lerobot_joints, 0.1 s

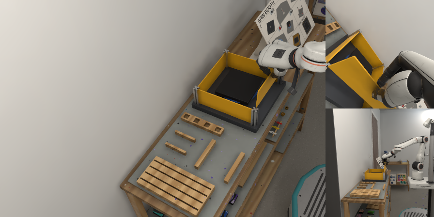R joints -31 -20 130 -74 64 38, 492 66 204, 11 -43 -90, 99 -5 15, 0, tips 23 58 177, 24 77 179, 9 64 89, -15 60 80, -31 60 72. Torso joints 455. Base. Camera 158 1031 1159, 47 -48 -74, -81 -57 -15
{"j1.pos": -31.3, "j2.pos": -20.1, "j3.pos": 130.1, "j4.pos": -73.5, "j5.pos": 63.9, "j6.pos": 38.4, "grip.pos": 0, "thumb_x.pos": 22.6, "thumb_y.pos": 57.9, "thumb_z.pos": 176.8, "index_x.pos": 24.4, "index_y.pos": 77.0, "index_z.pos": 178.7, "middle_x.pos": 9.2, "middle_y.pos": 63.7, "middle_z.pos": 88.8, "ring_x.pos": -14.6, "ring_y.pos": 60.4, "ring_z.pos": 79.5, "little_x.pos": -31.1, "little_y.pos": 59.6, "little_z.pos": 72.1, "t1.pos": 455.0, "forward.pos": 0.0, "left.pos": 0.0, "turn_left.pos": 0.0}

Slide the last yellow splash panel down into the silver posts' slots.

{"j1.pos": -31.0, "j2.pos": -19.6, "j3.pos": 130.4, "j4.pos": -73.7, "j5.pos": 63.2, "j6.pos": 39.2, "grip.pos": 0, "thumb_x.pos": 25.6, "thumb_y.pos": 74.8, "thumb_z.pos": 171.0, "index_x.pos": 26.8, "index_y.pos": 57.9, "index_z.pos": 171.4, "middle_x.pos": 9.2, "middle_y.pos": 63.7, "middle_z.pos": 88.7, "ring_x.pos": -14.9, "ring_y.pos": 60.9, "ring_z.pos": 79.0, "little_x.pos": -30.5, "little_y.pos": 59.5, "little_z.pos": 72.2, "t1.pos": 455.0, "forward.pos": 0.0, "left.pos": -0.1, "turn_left.pos": 0.0}
